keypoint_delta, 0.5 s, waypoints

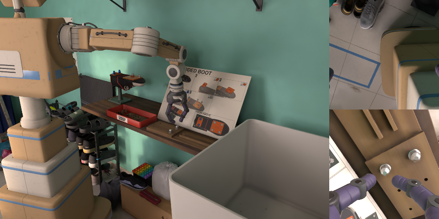R 59 458 1087, 4 100 8, -94 6 -34, 19, tips 0 -18 146, 0 17 146. L -741 542 1419, 0 100 0, 97 0 -26, 126, tips 0 75 146, 0 -74 147. Base. Camera 1269, 0 35 94, 100 0 0

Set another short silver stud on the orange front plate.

R505530512487504480496499480t500501500i500499500 L500500500500500501500500501 B500500500
